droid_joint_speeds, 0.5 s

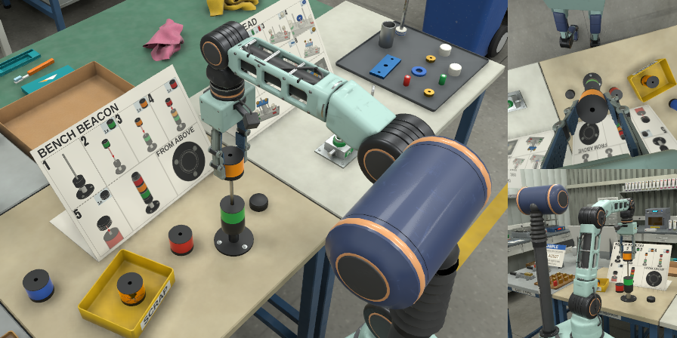R joints -12 8 6 81 -1 90 0, 446 128 269, 0 0 -100, -31 95 0, 54. Torso joints 235. Base. Camera -315 522 1100, 61 -36 -71, -51 -86 0

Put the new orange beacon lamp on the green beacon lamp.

[0.00, -0.01, 0.00, 0.11, 0.00, -0.10, 0.00, 0.68, 0.000, 0.000, 0.000, 0.000]
